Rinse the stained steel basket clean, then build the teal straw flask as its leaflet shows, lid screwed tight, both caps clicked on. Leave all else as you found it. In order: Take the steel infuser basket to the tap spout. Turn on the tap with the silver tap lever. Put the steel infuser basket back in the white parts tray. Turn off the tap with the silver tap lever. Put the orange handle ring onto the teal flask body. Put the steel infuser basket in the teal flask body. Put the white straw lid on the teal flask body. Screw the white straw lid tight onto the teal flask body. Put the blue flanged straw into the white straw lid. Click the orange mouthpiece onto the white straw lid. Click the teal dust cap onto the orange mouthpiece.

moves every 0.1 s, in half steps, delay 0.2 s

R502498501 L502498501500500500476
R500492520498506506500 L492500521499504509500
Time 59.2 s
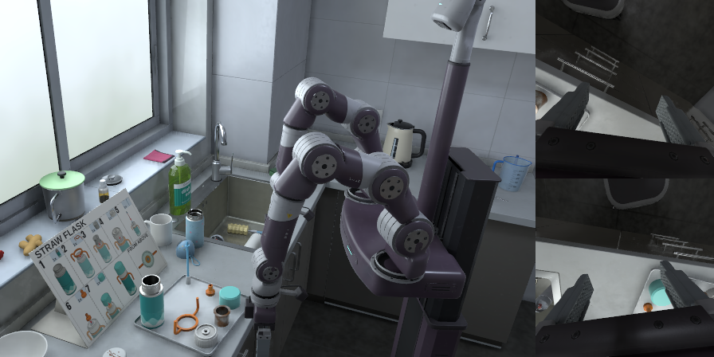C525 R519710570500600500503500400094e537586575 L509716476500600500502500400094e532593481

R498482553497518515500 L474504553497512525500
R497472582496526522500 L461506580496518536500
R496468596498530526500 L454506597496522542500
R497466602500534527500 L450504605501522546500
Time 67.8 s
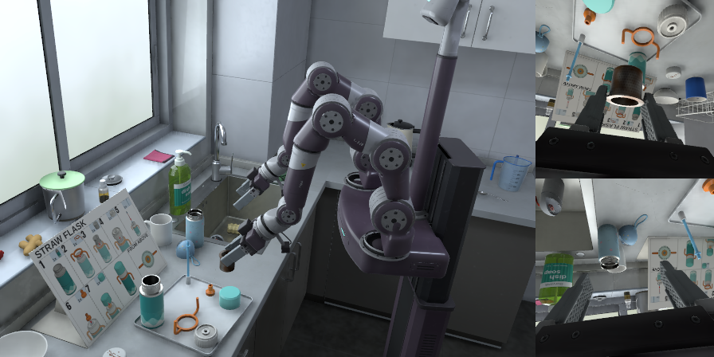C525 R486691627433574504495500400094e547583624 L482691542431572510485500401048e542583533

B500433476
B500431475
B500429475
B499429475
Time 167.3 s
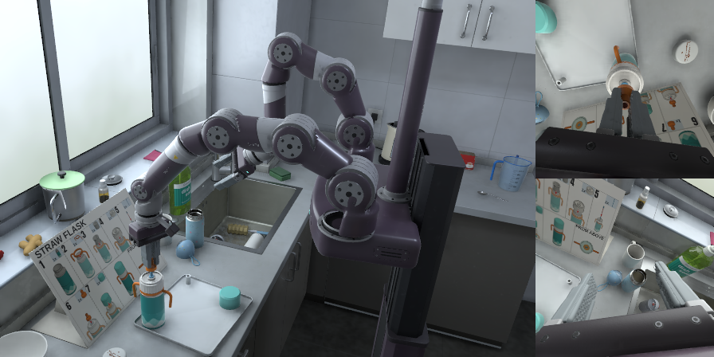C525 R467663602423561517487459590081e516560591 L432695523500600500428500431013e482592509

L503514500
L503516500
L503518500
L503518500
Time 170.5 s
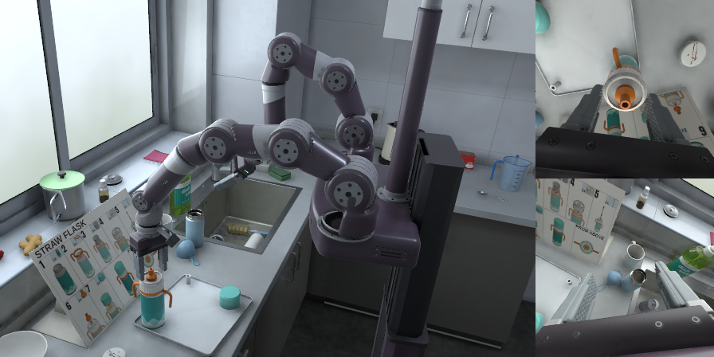C525 R467663602423561517487459590081e516560591 L433701524500600500428500431060e482593510

L585482540498516499500
L586512541500518497500
L582540537500518497500
L572558533501516498500
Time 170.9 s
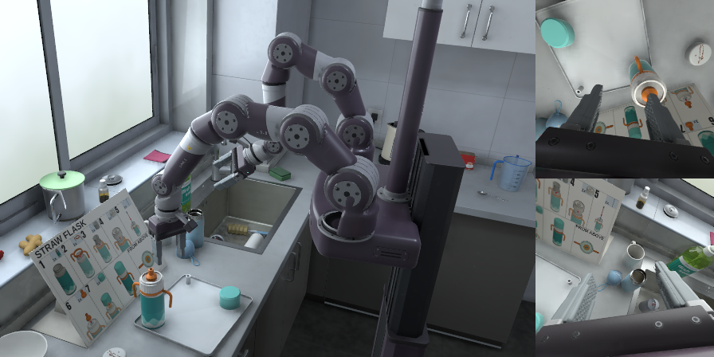C525 R467663602423561517487459590081e516560591 L448694531499600500421499439060e489583515

L569568531500516500500
L570570529500516500500
L570570529501516498500
L568568530503518500500
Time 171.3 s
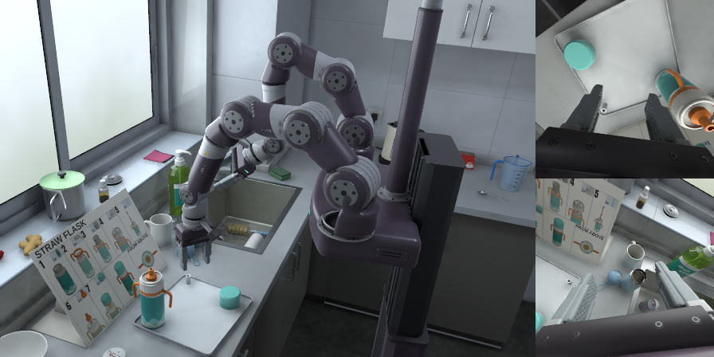C525 R467663602423561517487459590081e516560591 L463708539500600499414499449060e492590524

L568568530502520501500
L566566528502518501500
L555556523502516501500
L541540518502512501500
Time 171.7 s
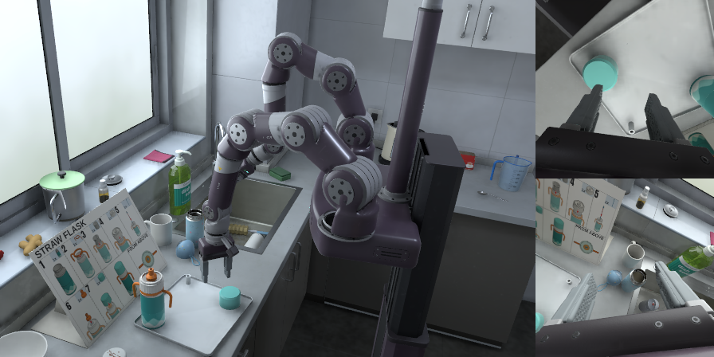C525 R467663602423561517487459590081e516560591 L478723545500600500408500461060e497602533

L525522511500508500500
hold
hold
L501500498503500500500
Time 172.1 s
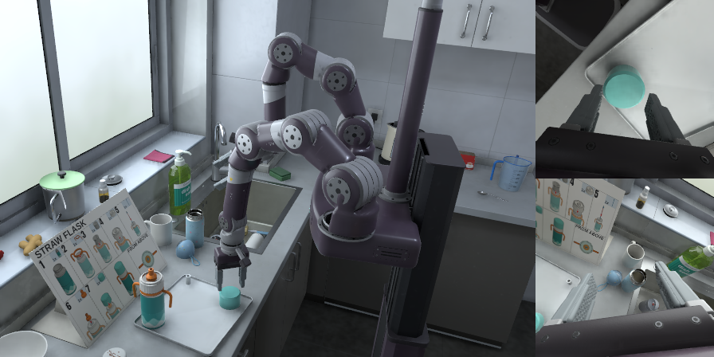C525 R467663602423561517487459590081e516560591 L485731549500600499405500469060e500607536

hold
hold
L501518498500500500520
L500536500
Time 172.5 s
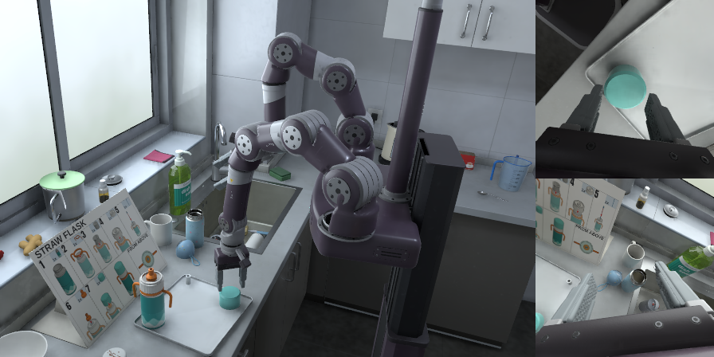C525 R467663602423561517487459590081e516560591 L485731549500600500405500469060e499607536

L500540500
L500536500
L500530500
L501524498
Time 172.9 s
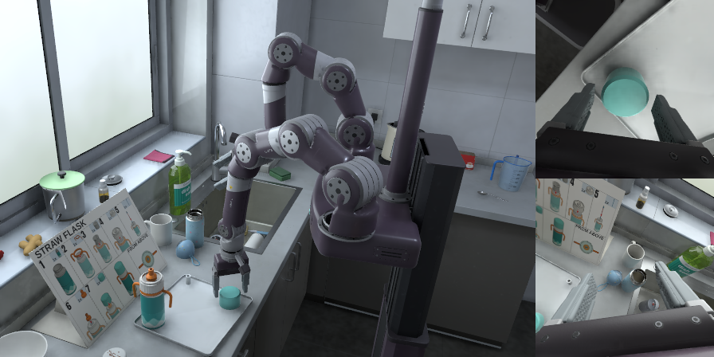C525 R467663602423561517487459590081e516560591 L485738549500600500405500469080e499615536

L502512497
L501502498
hold
hold
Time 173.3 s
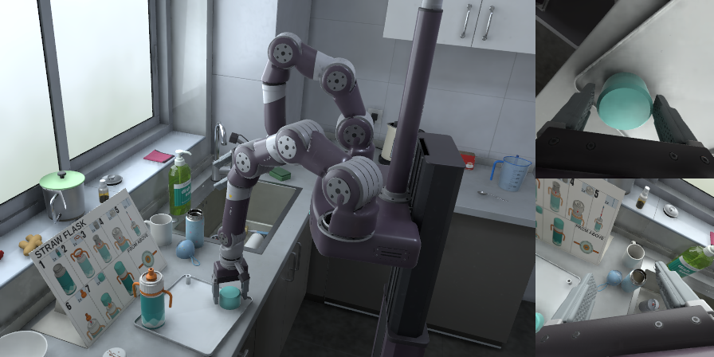C525 R467663602423561517487459590081e516560591 L485743549500600500405500469080e499619536

hold
L501498498500500500477
hold
hold
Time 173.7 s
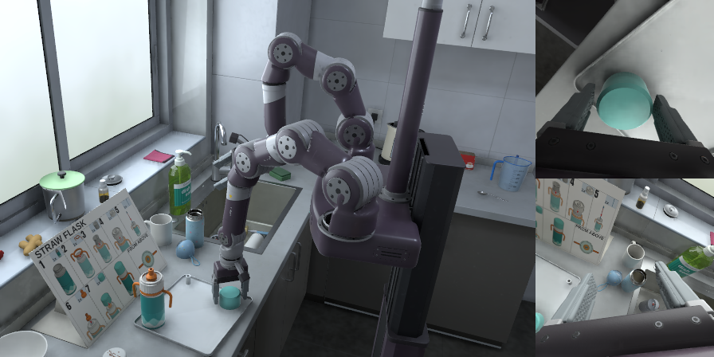C525 R467663602423561517487459590081e516560591 L485743549500600500405500469071e499619536

hold
L501494498
L494468495500496500500
L483438490499494502494
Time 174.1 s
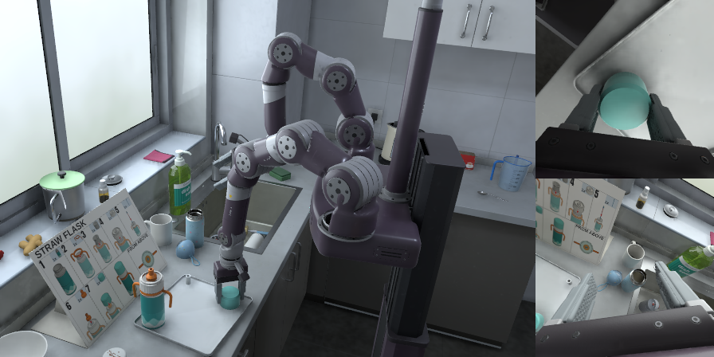C525 R467663602423561517487459590081e516560591 L485743549500600500405500469061e499618536

L465422480500488500500
L448418472500484500500
L439418468498482499500
L438420467498482499500
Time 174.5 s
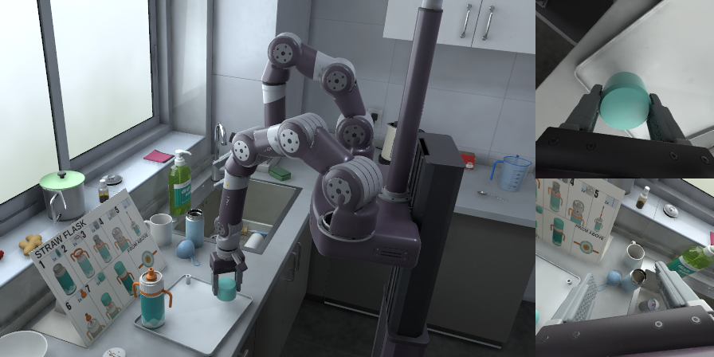C525 R467663602423561517487459590081e516560591 L477727546499600501408500461061e495604532

L438418467500482500500
L439418468500482500500
L439418468497484500500
L436418468497484500500
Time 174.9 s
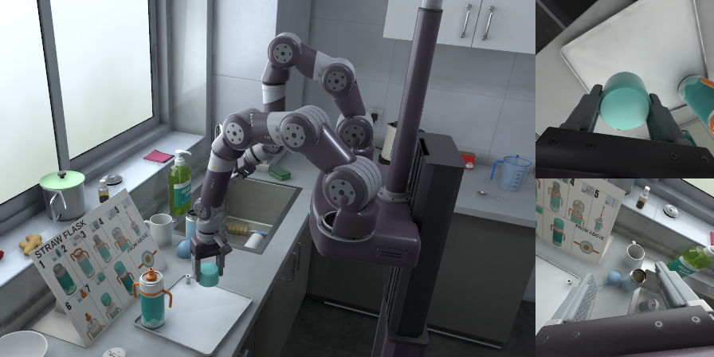C525 R467663602423561517487459590081e516560591 L464710539500600501414500449061e491591523

L432426465498484499500
L425438460500484500500
L417460457500482500500
L413482456500482500500
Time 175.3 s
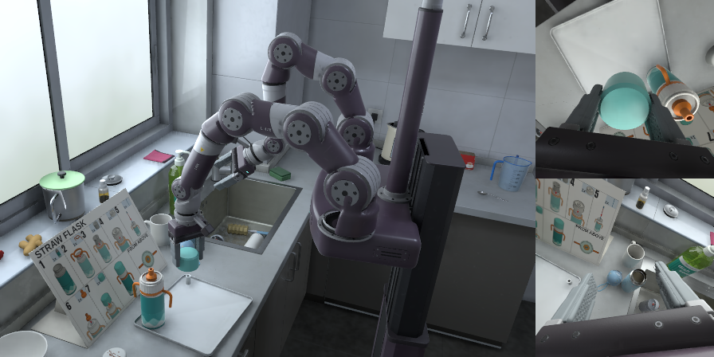C525 R467663602423561517487459590081e516560591 L449694532500600500420500439061e489583515

R501498498 L427500461499486502500
L448508472499490502500
L473504486
L494500495
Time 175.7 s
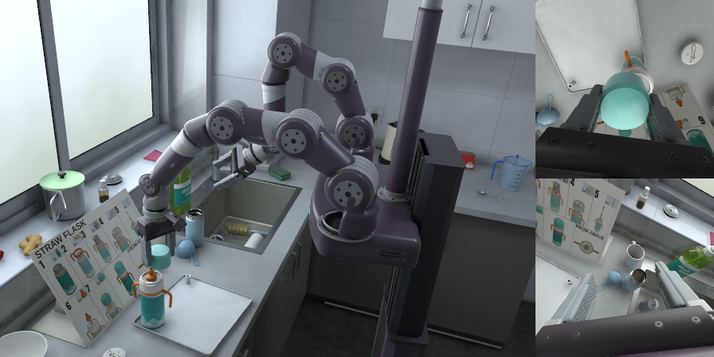C525 R467663601423561517487459590081e516560591 L434693524501600500427501432061e482590509

hold
hold
hold
hold
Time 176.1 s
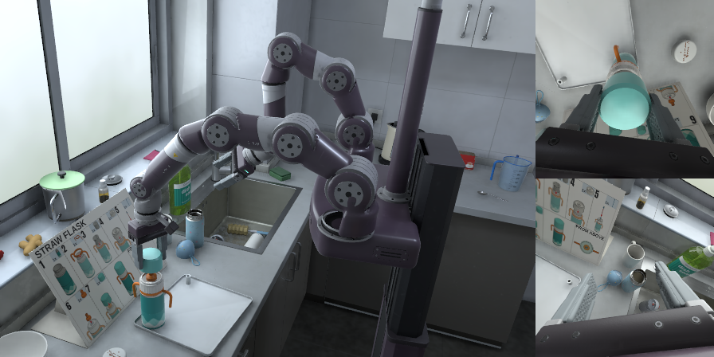C525 R467663602423561517487459590081e516560591 L432693523500600500428500431061e482590509

hold
L502498501
hold
hold
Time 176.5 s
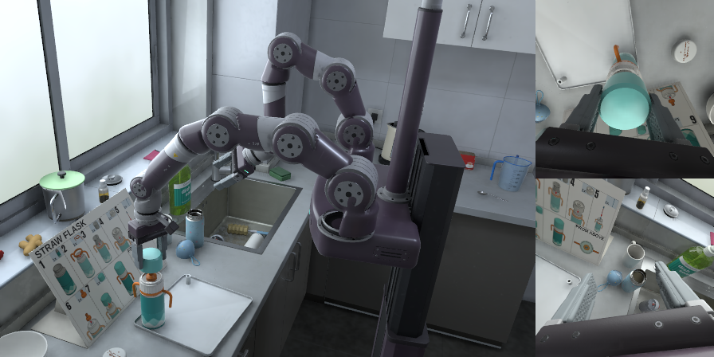C525 R467663601423561517487459590081e516560591 L432694523500600500428500431061e482591509

hold
L503504500
L503510500
L503520500
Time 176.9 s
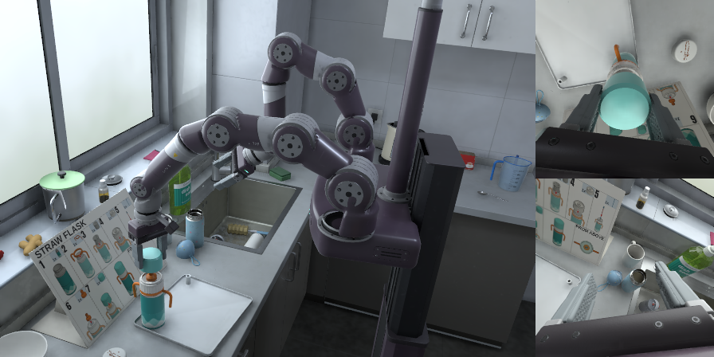C525 R467663602423561517487459590081e516560591 L432694524500600500428500431061e482591509

L503528500
L503530500
L503528500
L501520498
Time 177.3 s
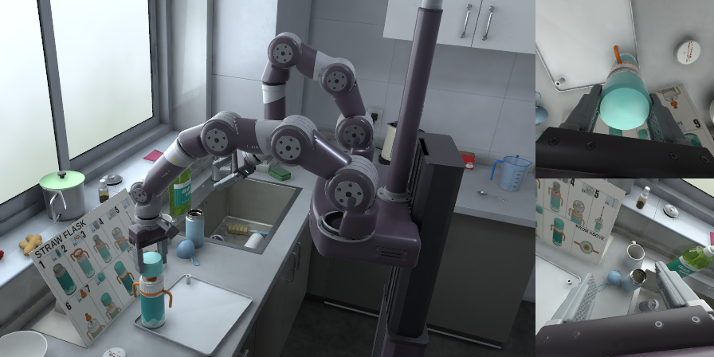C525 R467663601423561517487459590081e516560591 L432700524500600500428500431062e481596509

L501514498
L503510500499500502490
L504510498
L503510500
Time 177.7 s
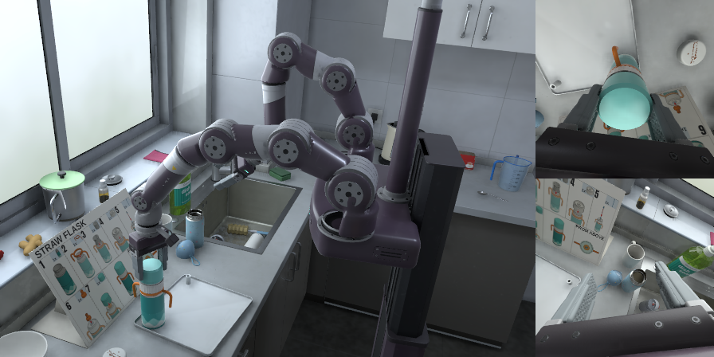C525 R467663601423561517487459590081e516560591 L432703524500600500428500431064e480599509

L501510498
L502514497
L501514498
L503514500
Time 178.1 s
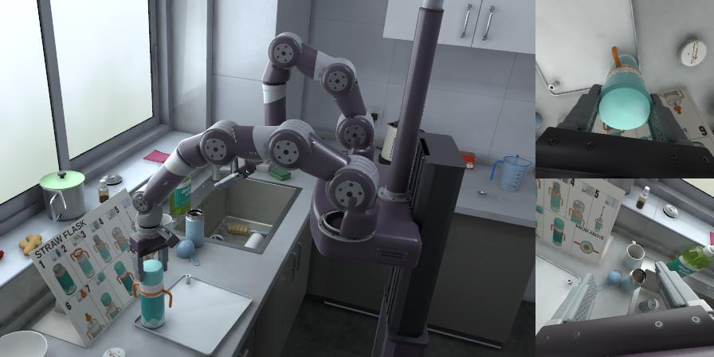C525 R467663601423561517487459590081e516560591 L431704524500600500428500431064e480600509

hold
L504510498
L504504498
hold
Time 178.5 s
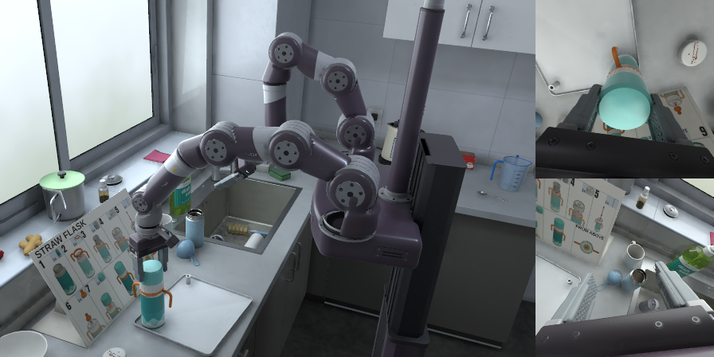C525 R467663601423561517487459590081e516560591 L432704524500600500428500431064e480600509

L503502500500500500500
hold
hold
L503498500
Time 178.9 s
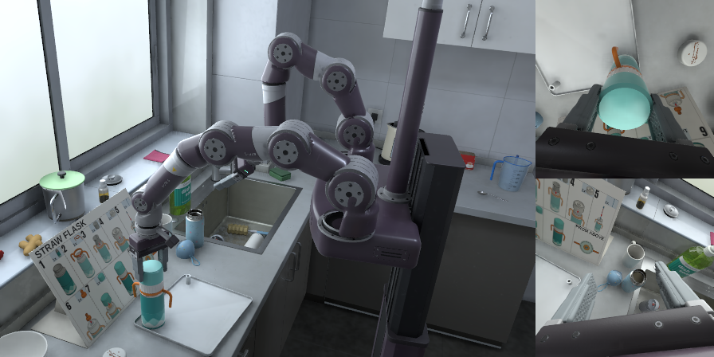C525 R467663601423561517487459590081e516560591 L431704524500600500428500431064e480599509

hold
hold
hold
L503498500500500500520
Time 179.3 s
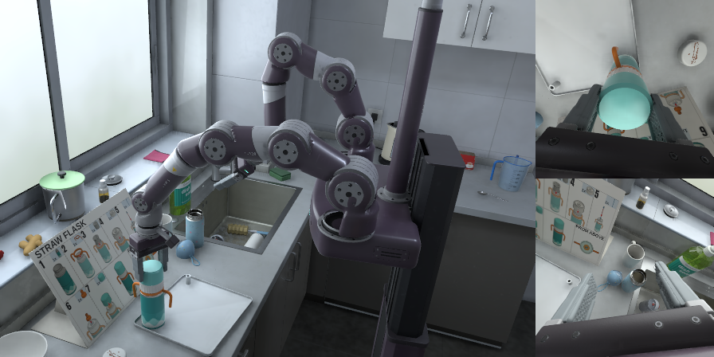C525 R467663602423561517487459590081e516560591 L431704524500600500428500431064e480599509

hold
hold
L501498498
L501496498
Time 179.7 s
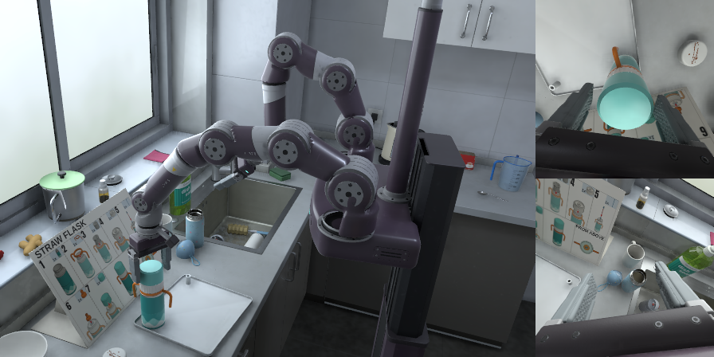C525 R467663601423561517487459590081e516560591 L432704524500600500428500431084e480599509

L501478498
L504452498
L523446485500498500500
L550452469500496500500
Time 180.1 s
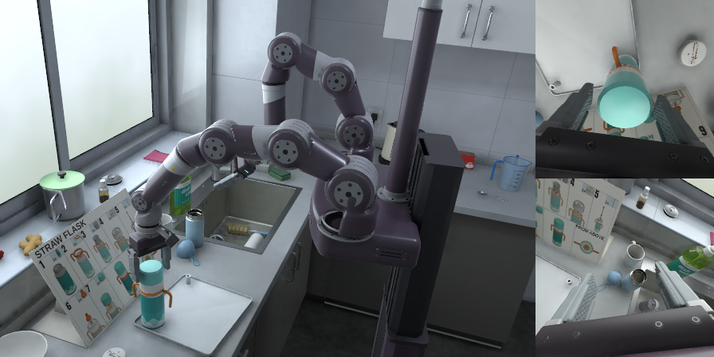C525 R467663601423561517487459590081e516560591 L431699524500600500428500431084e481595509

L570468455500494500500
L582480446500492500500
L587488442500490497500
L586488444500490497500
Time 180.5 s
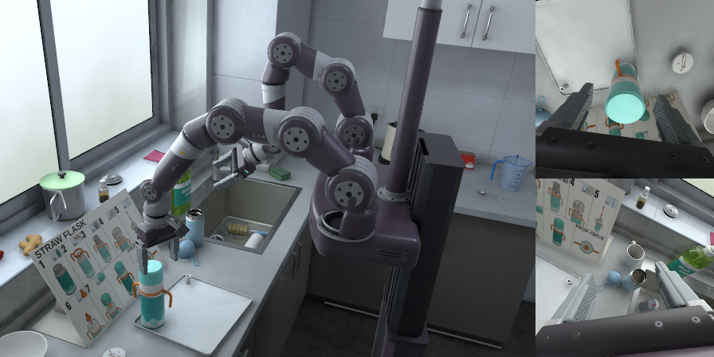C525 R467663602423561517487459590081e516560591 L445692515499600500431499428084e487580504

L573490454498492499500
L558494465498492499500
L534496480
L513498492
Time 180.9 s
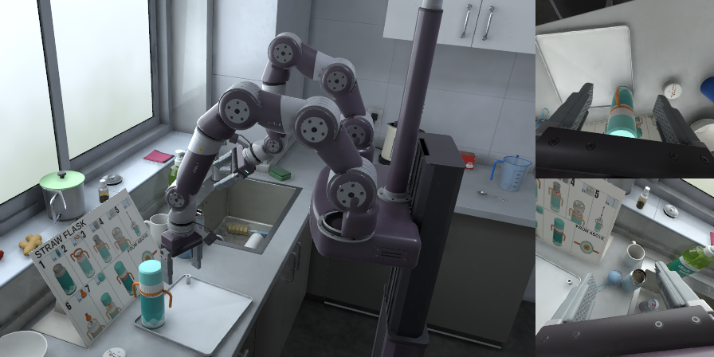C525 R467663601423561517487459590081e516560591 L459690506499600500435499424084e493572499

L504500498
hold
hold
hold
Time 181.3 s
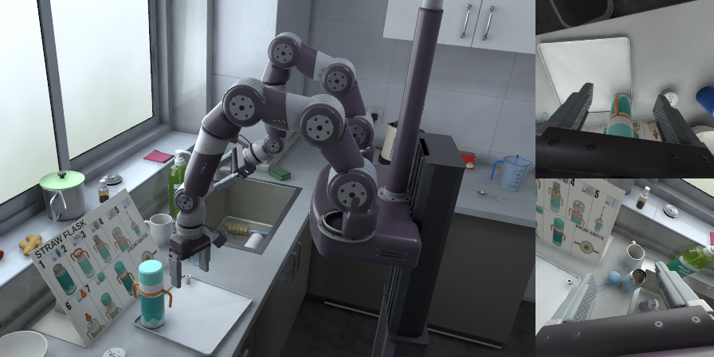C525 R467663601423561517487459590081e516560591 L461690504500600500436500423084e493571498

hold
hold
hold
hold
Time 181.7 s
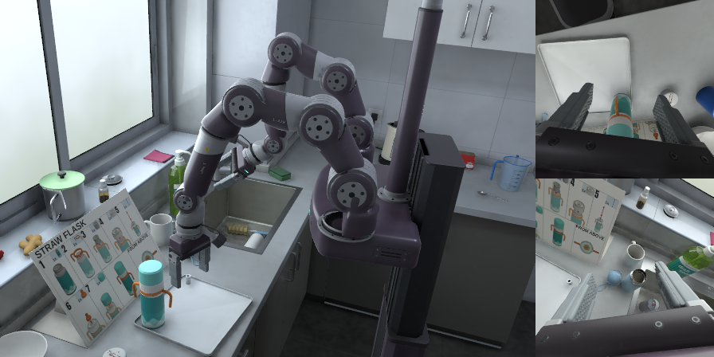C525 R467663601423561517487459590081e516560591 L461690504500600500436500423084e493571498

hold
hold
hold
hold
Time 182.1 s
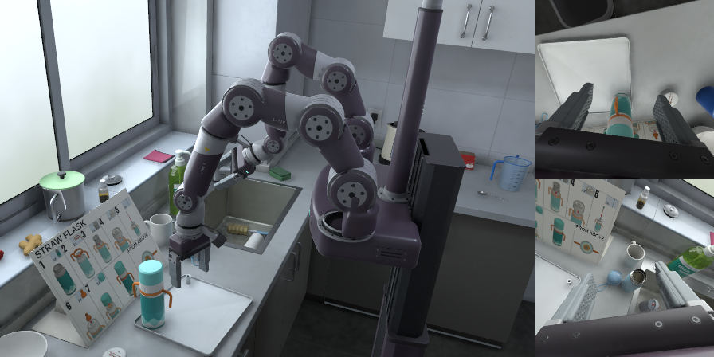C525 R467663601423561517487459590081e516560591 L461690504500600500436500423084e493571498

hold
hold
hold
hold
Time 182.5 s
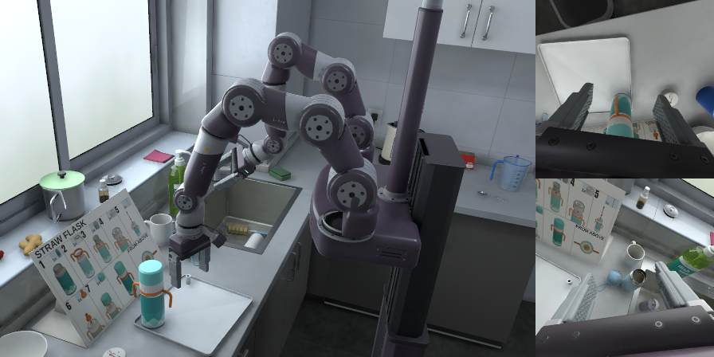C525 R467663601423561517487459590081e516560591 L461690504500600500436500423084e493571498

done
